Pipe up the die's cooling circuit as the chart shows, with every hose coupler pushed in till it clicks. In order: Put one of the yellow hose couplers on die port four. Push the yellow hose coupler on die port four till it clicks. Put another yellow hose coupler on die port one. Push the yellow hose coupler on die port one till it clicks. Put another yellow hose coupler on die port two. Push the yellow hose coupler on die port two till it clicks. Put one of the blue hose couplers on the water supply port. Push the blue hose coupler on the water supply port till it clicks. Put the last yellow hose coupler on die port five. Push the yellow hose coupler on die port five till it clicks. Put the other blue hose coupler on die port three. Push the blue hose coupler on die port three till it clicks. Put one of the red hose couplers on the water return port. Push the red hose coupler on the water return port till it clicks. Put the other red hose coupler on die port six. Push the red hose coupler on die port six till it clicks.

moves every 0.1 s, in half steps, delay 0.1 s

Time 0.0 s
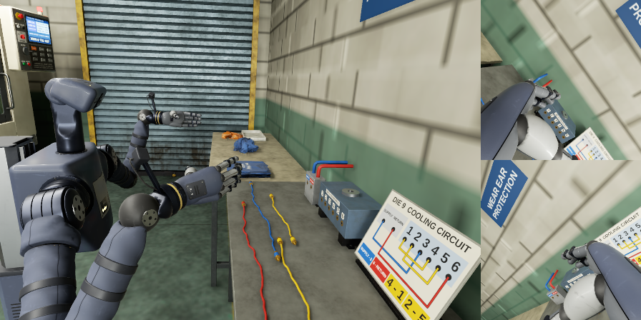C515 R489549420509499600597478491096t515488623i521606624m504606625r487607622l472604602e430622340 L448541579572498431431496428096t515512623i521394624m504394625r487393622l472396602e372618581

hold
R500496500 L500496500
R500488500e500488500 L500488500e500488500
R500478500e499478501 L500478500e500478500
R500468500e499468501 L499468499e500468497
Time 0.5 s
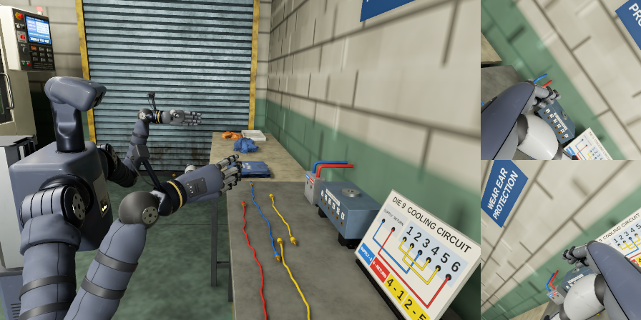C515 R489547420509499600597478492096t515488623i521606624m504606625r487607622l472604602e430621340 L448539579572498431431496428096t515512623i521394624m504394625r487393622l472396602e372617582

R499458499e501458499 L499458499e500458500
R499448499e504448496 L500448500e500448506
R500450500e506450497 L500450500e500450506
R500456500e503456500 L500456500e499456501
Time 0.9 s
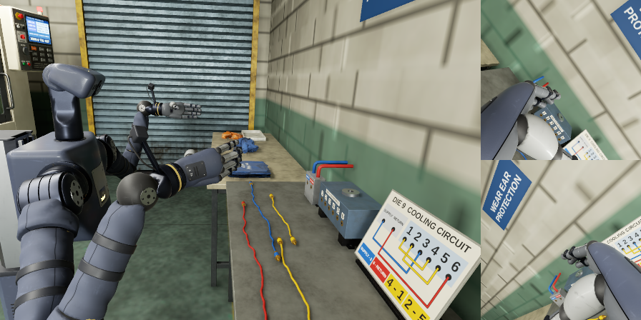C515 R489538420509499600597478491096t515488623i521606624m504606625r487607622l472604602e430612339 L448530579572499431431496428096t515512623i521394624m504394625r487393622l472396602e372608582

R500458500e500458500 L500458500e500460500
R500458500e500458500 L500458500e500458500
R500458500e500458500 L500458500e500458500
R500460500e499460501 L500460500e501460499
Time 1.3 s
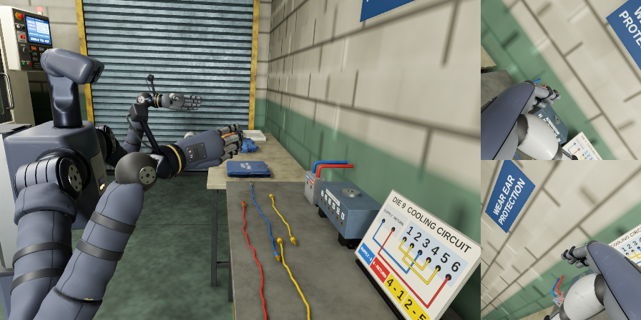C515 R489529420509499600597478492096t515488623i521606624m504606625r487607622l472604602e431603339 L448521579572499431431496428096t515512623i521394624m504394625r487393622l472396602e372599583

R500460500e499460501 L500458500e501460499
R500458500e500458500 L500458500e500458500
R500456500e501456499 L500458500e499458501
R500460500e500460500 L500460500e499462499
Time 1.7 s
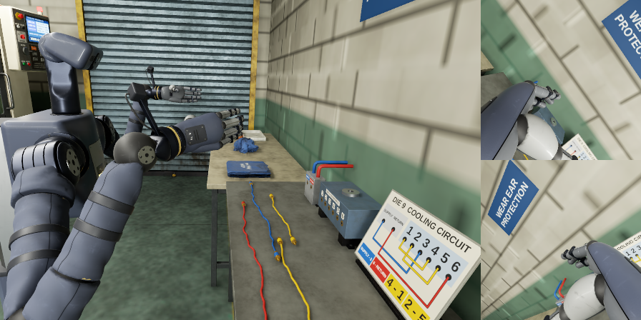C515 R489521420509499600597478492096t515488623i521606624m504606625r487607622l472604602e431594339 L448513579572498431431496428096t515512623i521394624m504394625r487393622l472396602e372590582

R500460500e500460500 L500458500e500460500
R500460500e499460501 L500460500e500460500
R500460500e499460501 L500460500e501460499
R500460500e499460501 L499460499e501460499
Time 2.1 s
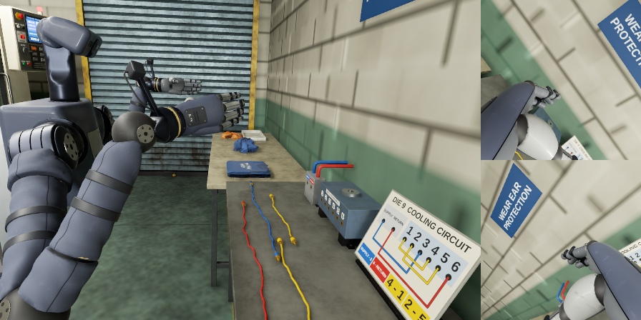C515 R489511420509499600597478492096t515488623i521606624m504606625r487607622l472604602e431585339 L448503579572498431431496428096t515512623i521394624m504394625r487393622l472396602e372581583

R499456499e500458500 L499458499e500458500
R499460499e499460501 L500460500e499460499
R500468500e493468504 L500468500e500468494
R500480500e493480504 L500480500e501480493
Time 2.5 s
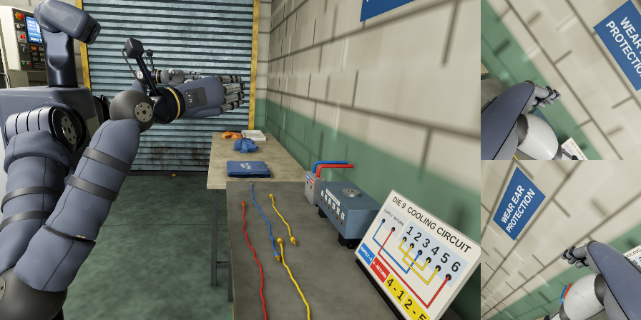C515 R489502420509499600597478492096t515488623i521606624m504606625r487607622l472604602e431576339 L448494579572498431431496428096t515512623i521394624m504394625r487393622l472396602e372572582

hold
L500498500
hold
hold
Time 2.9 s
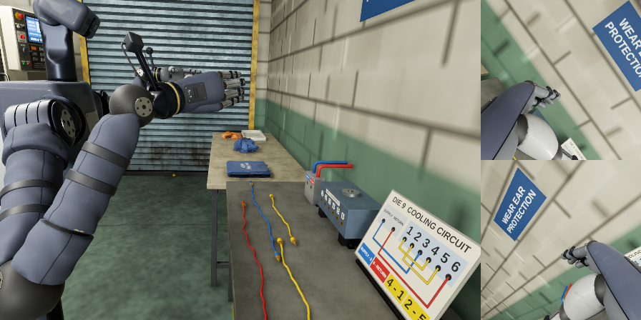C515 R489501420509499600597478492096t515488623i521606624m504606625r487607622l472604602e430574340 L448493579572498431431496428096t515512623i521394624m504394625r487393622l472396602e372570581

hold
hold
B501500504
B504500511
B507500519
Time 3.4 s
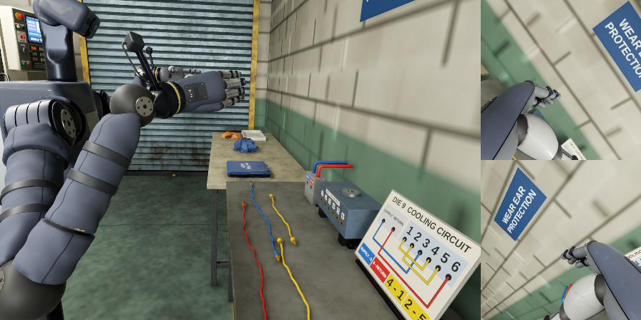C515 R489501420508499600597478492096t515488623i521606624m504606625r487607622l472604602e430574340 L447492579573498431431496427096t515512623i521394624m504394625r487393622l472396602e372570582

B510500526
R503500506 L502502504 B513500534
B516501541
B518501548
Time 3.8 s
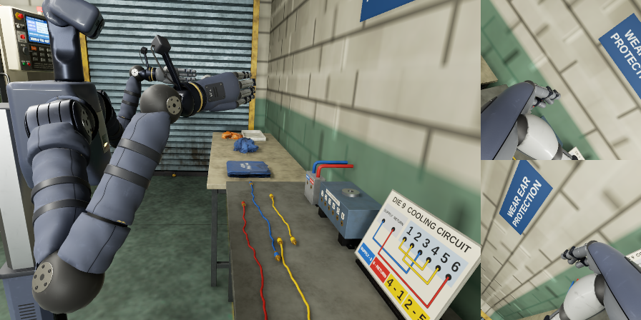C515 R496501432499499600598478500096t515488623i521606624m504606625r487607622l472604602e442574345 L440492586578498438438497422096t515512623i521394624m504394625r487393622l472396602e366570582

L499500501 B520501553
B523501559
B525501565
B527502570
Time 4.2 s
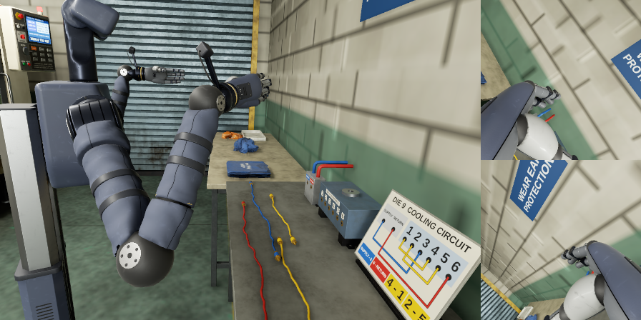C515 R506501455483499599596478516096t515488623i521606624m504606625r487607622l472604602e466573360 L426492598587498451451497413096t515512623i521394624m504394625r487393622l472396602e354570582

R502500504 L500500503 B528502574
B530502577
B531502579
B532503583
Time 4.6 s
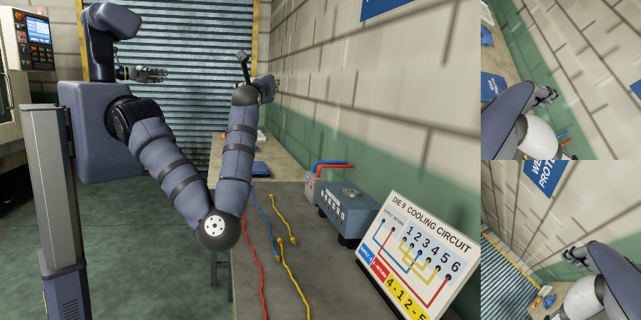C515 R514501485464499593591478535096t515488623i521606624m504606625r487607622l472604602e496573387 L407492610595498469469496405096t515512623i521394624m504394625r487393622l472396602e338570579

B532503584
B532503584
B532503583
B532503583
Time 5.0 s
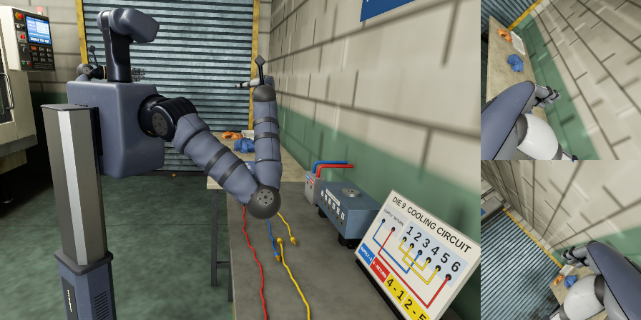C515 R513501529439499579578478559096t515488623i521606624m504606625r487607622l472604602e521573425 L376492619600499497497496400096t515512623i521394624m504394625r487393622l472396602e320569571

B532503581
B531503580
B530503577
B529502573
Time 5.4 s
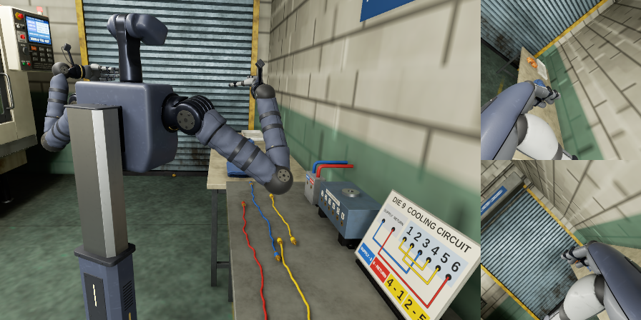C515 R503501566422499562561478576096t515488623i521606624m504606625r487607622l472604602e536573467 L348492619598499522522496402096t515512623i521394624m504394625r487393622l472396602e305569559

B527502569
B525502566
B523502562
B521502555
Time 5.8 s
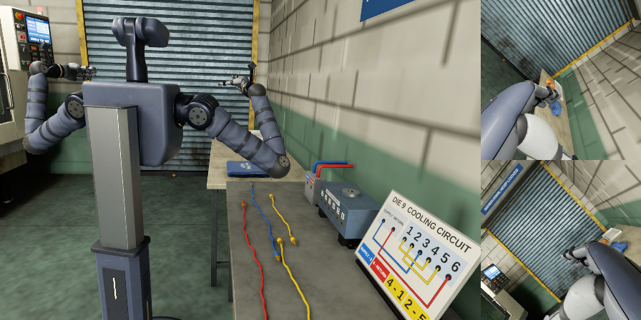C515 R488501594411499545544478587096t515488623i521606624m504606625r487607622l472604602e540573505 L325492614591499541541496409096t515512623i521394624m504394625r487393622l472396602e295569547

B519502548
L501500499 B516501541
R503500497 B513501535
B511501529
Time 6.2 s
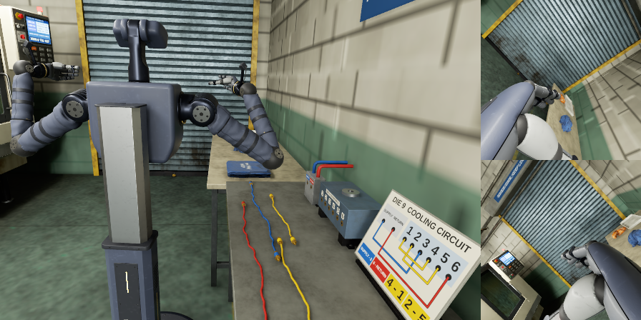C515 R474501611405499532531478592096t515488623i521606624m504606625r487607622l472604602e539573532 L310493609584499554553496416096t515512623i521394624m504394625r487393622l472396602e290569537

L501498499 B508501523
B505501514
R503498497 L503500500 B502501507
B501501500
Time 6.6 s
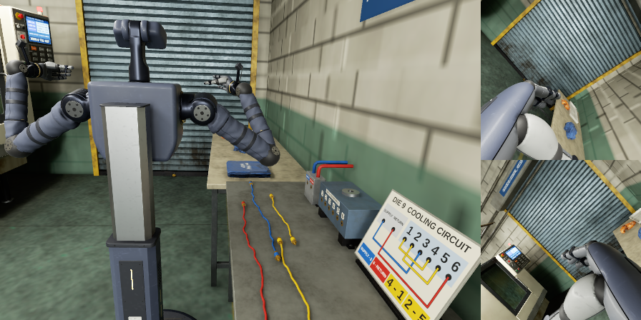C515 R468501618404499527526478594096t515488623i521606624m504606625r487607622l472604602e536573544 L304493606581498558558496419096t515512623i521394624m504394625r487393622l472396602e288569532

R503500497 L503498497 B501501492
B503501483
B504501474
L500500506 B506501465
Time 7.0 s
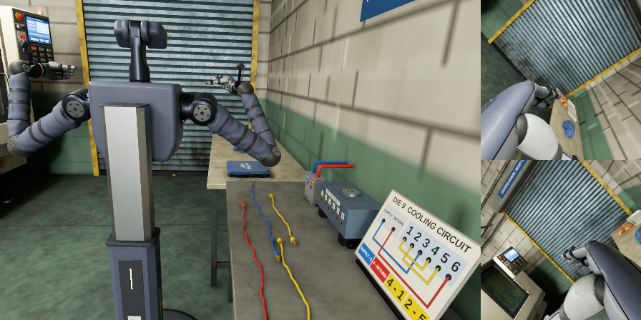C515 R472500616405499530529478593096t515488623i521606624m504606625r487607622l472604602e537574542 L308492610583498556556497417096t515512623i521394624m504394625r487393622l472396602e288569536

R501500501 L503500506 B507501458
R504500498 B508500451
B509500444
B511500438
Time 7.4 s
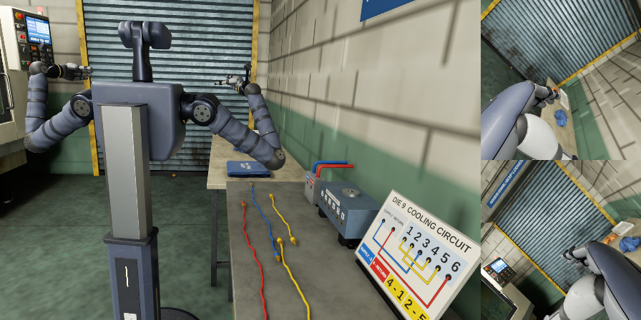C515 R485501611409499542541478589096t515488623i521606624m504606625r487607622l472604602e540574531 L322493626589498545545496411096t515512623i521394624m504394625r487393622l472396602e292569553

B512500432
B513500426
L503500503 B513500421
B514500417
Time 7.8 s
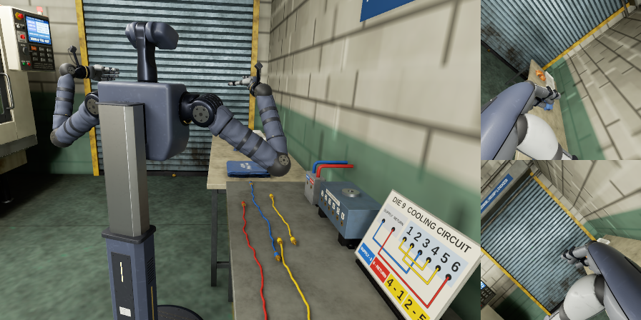C515 R504501601419499558557478579096t515488623i521606624m504606625r487607622l472604602e542574512 L346493647596498527527496404096t515512623i521394624m504394625r487393622l472396602e303569579

R503500497 B514500414
B515499411
L501500499 B515499409
B516499409
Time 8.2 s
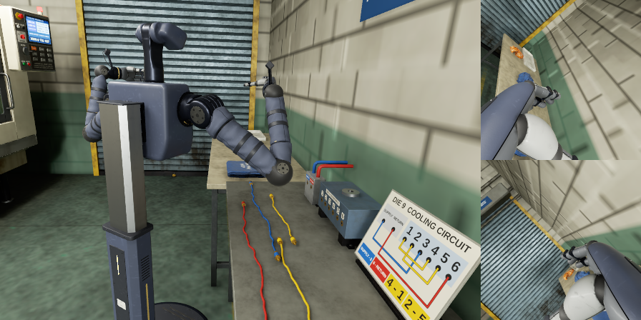C515 R524501582435499576574478563096t515488623i521606624m504606625r487607622l472604602e540574487 L382492665600498503503496400096t515512623i521394624m504394625r487393622l472396602e323569609

B516499409
B516499409
B515499411
B514499414
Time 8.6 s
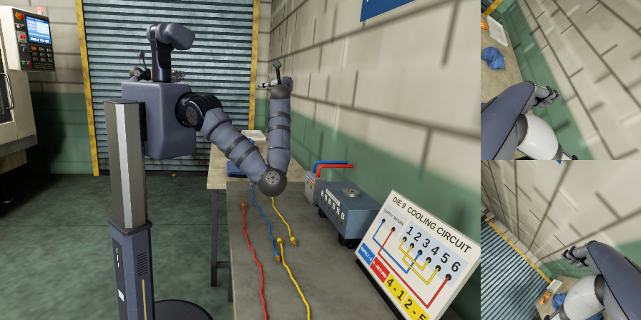C515 R538501562453499588586478546096t515488623i521606624m504606625r487607622l472604602e531574463 L418493674598498481481496402096t515512623i521394624m504394625r487393622l472396602e352569635

B514499417
B514499421
B513499426
B512500431
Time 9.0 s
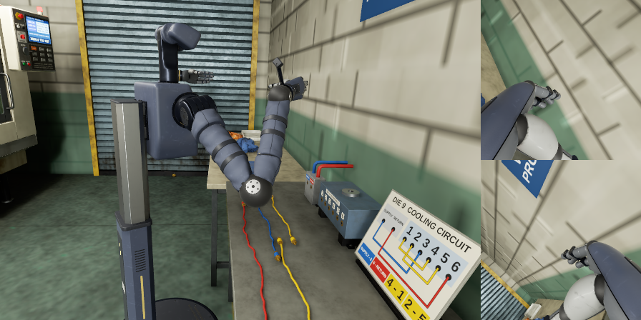C515 R548501535478499597595478522096t515488623i521606624m504606625r487607622l472604602e518574443 L461492674590498456456496410096t515512623i521394624m504394625r487393622l472396602e383569652

B511500437
R497498500 L496498499 B510500443
B509500450
B507500458
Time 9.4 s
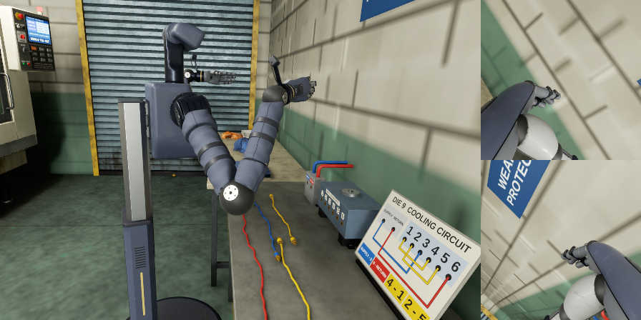C515 R551501516495499600597478505096t515488623i521606624m504606625r487607622l472604602e504574430 L489492668581498441441496419096t515512623i521394624m504394625r487393622l472396602e410569660

L499500501 B506500466
R499500501 L496500502 B505500474
B504500482
R500500503 B502500491
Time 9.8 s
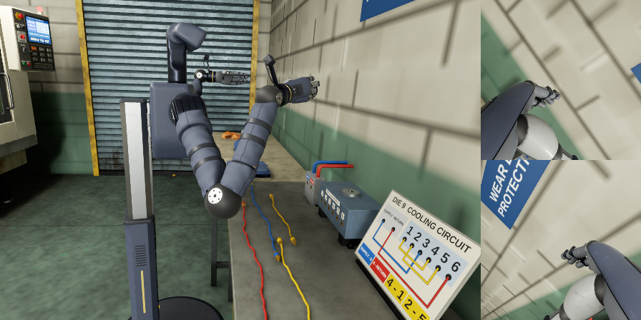C515 R551501506503499600597478496096t515488623i521606624m504606625r487607622l472604602e496574423 L502492663576498435435496424096t515512623i521394624m504394625r487393622l472396602e426569662

hold
L496500502
hold
hold
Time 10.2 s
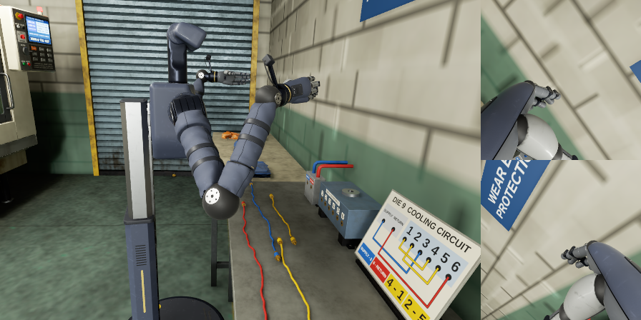C515 R551501504505499600597478495096t515488623i521606624m504606625r487607622l472604602e494574422 L504492662574498433433496426096t515512623i521394624m504394625r487393622l472396602e429569662

hold
hold
hold
L500500500
hold
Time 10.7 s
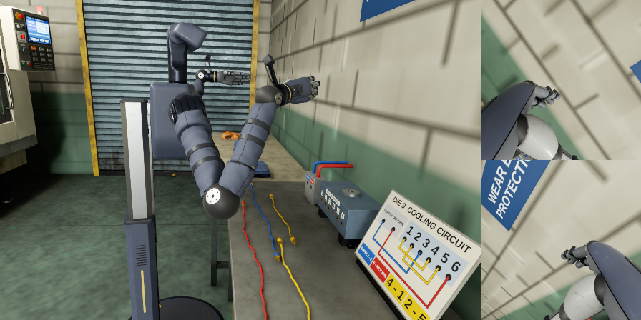C515 R551501505505499600597478495096t515488623i521606624m504606625r487607622l472604602e495574423 L504492662575498433433496426096t515512623i521394624m504394625r487393622l472396602e428569662

hold
Lm500501500
Li498500500m500515500r500508501l500501501
Li496500500m500547485r500538496l502520507
Li495500500m501555465r502563471l505552498
Lm502543453r502554450l507563471
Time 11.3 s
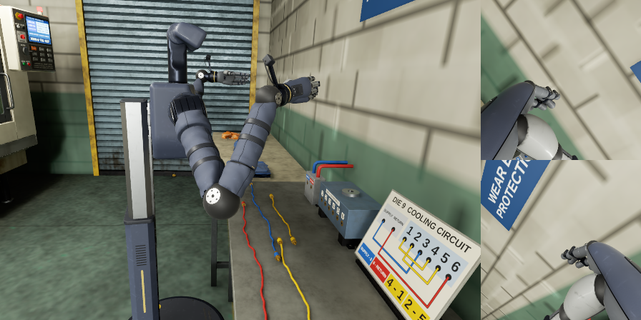C515 R551501505505499600597478495096t515488623i521606624m504606625r487607622l472604602e495574423 L504492662575498433433496425093t515512623i519394624m504413624r487406623l472400605e428569662

Li498500500m502518464r502528451l505542452
Lr501505472
Lm501501494l500500482
Lr500499497
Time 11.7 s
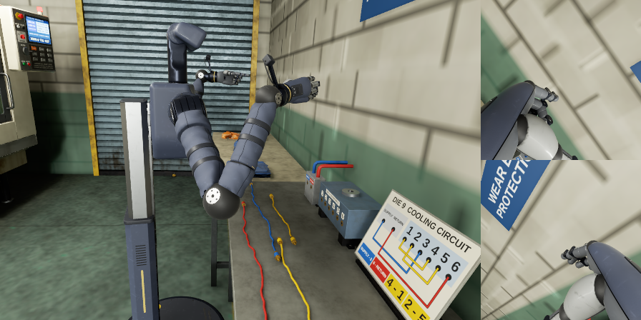C515 R551501505505499600597478495096t515488623i521606624m504606625r487607622l472604602e495574423 L504492662575498433433496425072t515512623i516395624m506456576r490460569l478462565e428569662

Rm500499500 Lr500500499l501500498
Ri498500500m500485500r500492501l500499501 Lr500500499
Ri496500500m500453485r500462496l502480507
Ri495500500m501445465r502437471l505448498
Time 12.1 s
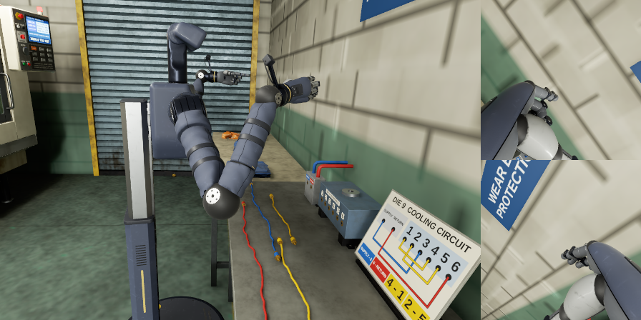C515 R551501505505499600597478495096t515488623i521606624m504606625r487607622l472604602e495574423 L504492662575498433433496425072t515512623i516395624m507456574r490460566l479461560e428569662

Rm502457453r502446450l507437471
Ri498500500m502482464r502473451l505458452
Rr501495472
Rm501499494l500500482
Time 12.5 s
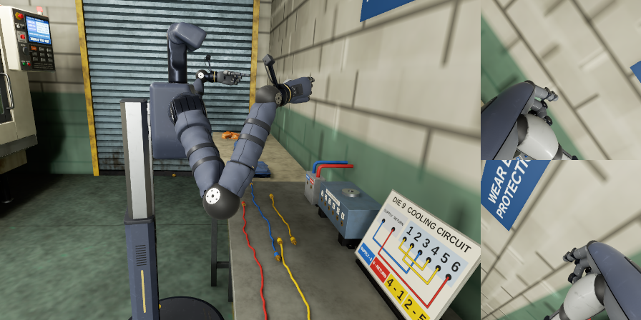C515 R551501505505499600597478495072t515488623i516604624m506545580r489540576l479538579e495574423 L504492662575498433433496425072t515512623i516395624m507456574r490460566l479461560e428569662

hold
R507510504497502500500t500508501i500492501r500500499l501500498 L501506499504502501500t500492501i500508501
R519528509494504500500t500512501i500489501r500500499 L507516496511502503500t500488501i500511501
R532550516490506499500t500513501i500488501 L514530491518504504500t500488501i500512501
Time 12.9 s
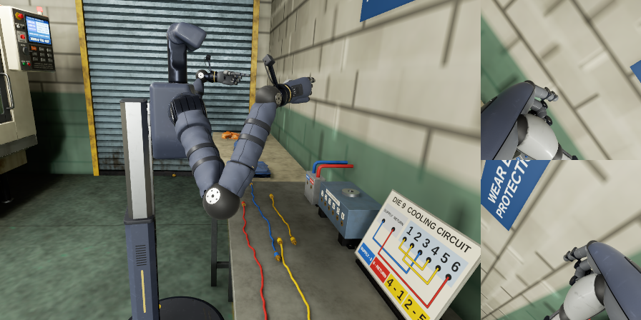C515 R551501505505499600597478495072t515488623i516605624m506544575r490540567l478538561e495574423 L504493662575499433433497426072t515512623i516395624m507456574r490460566l479461560e428570662

R542566523486510500500t500513500i500487500 L517538488524506506500t500488500i500513500
R549576527483512500500t500513500i500486500 L519544485529508508500t500487500i500514500
R552582530482512499500t500513500i500487500 L521548484531508508500t500487500i500513500
R550586528477512498500t500513500i500487500 L521550484534508508500t500487500i500513500
